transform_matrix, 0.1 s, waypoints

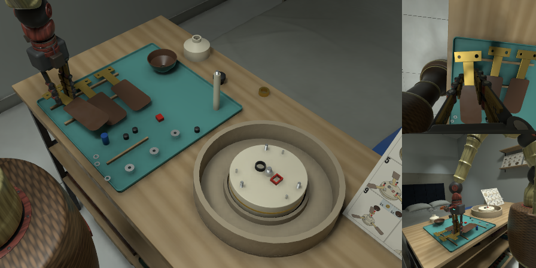R 339 406 74, 0 1 -100, 97 23 0, 27. Base. Camera 135 -542 868, 40 54 -74, 79 -61 -1
matrix: -0.230 0.973 0.003 0.339 0.973 0.230 0.005 0.406 0.004 0.004 -1.000 0.074; gripper: 0.027
base: 0.000 0.000 0.000

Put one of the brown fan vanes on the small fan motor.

matrix: -0.431 0.902 0.001 0.348 0.902 0.431 0.004 0.377 0.003 0.003 -1.000 0.090; gripper: 0.000
